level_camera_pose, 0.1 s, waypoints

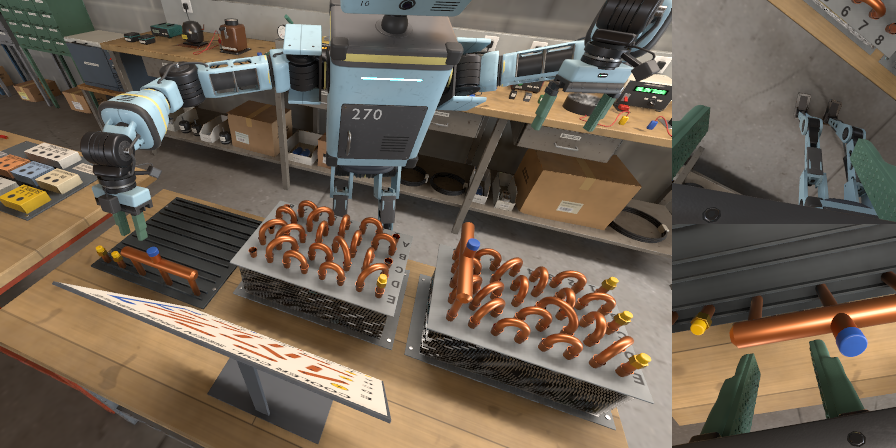R -470 542 539, -5 98 -19, 96 -1 -29, 40. L 508 265 637, 0 100 0, -100 0 -4, 110. Base. Camera 705, 3 67 74, 100 -5 0
R382636385495598481596499471040 L627566409500600500400500496110 B500500500

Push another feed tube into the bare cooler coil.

R369639388494598480594499466040
